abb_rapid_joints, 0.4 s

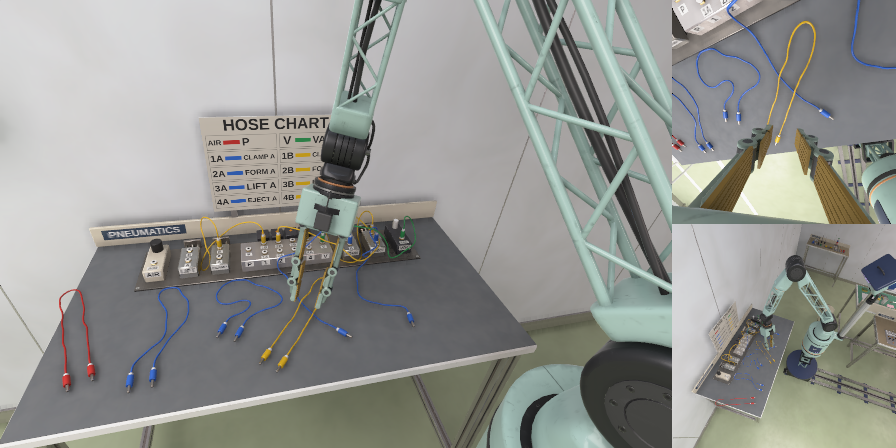R joints 70 38 128 42 30 6, 320 -474 130, 26 25 -93, -88 45 -13, 45. Torso joints 238. Base. Camera 434 107 721, -23 -80 -56, -97 25 5
MoveAbsJ [70.0,37.9,128.0,42.0,29.6,6.3], vmax, fine, tool0;
g_MoveTo 45.4;
Set_torso [237.6];
Set_base [0.0,0.0,0.0];

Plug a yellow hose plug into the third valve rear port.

MoveAbsJ [71.5,46.4,123.7,48.5,44.3,4.4], vmax, fine, tool0;
